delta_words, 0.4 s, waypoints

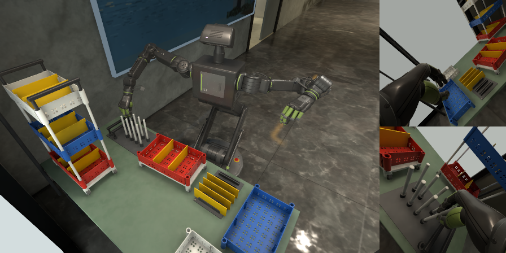R -431 840 1131, 0 100 -1, -30 -1 -95, 4, tips 16 37 124, 23 54 125, 6 57 126, -10 40 63, -21 39 57. L 420 600 735, -32 92 -23, 76 39 52, 16, tips 15 -31 124, 24 -62 125, 6 -62 125, -10 -40 66, -21 -39 59. Base. Camera 1002, -2 64 76, 100 2 0

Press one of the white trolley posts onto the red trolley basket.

R left 7 up 105 away 3 tipaway 0 close 4t500507498i499497499m500495498r500500496l500501498 L right 0 open 1t500501500i501499500r500500500l500500499 B500500500
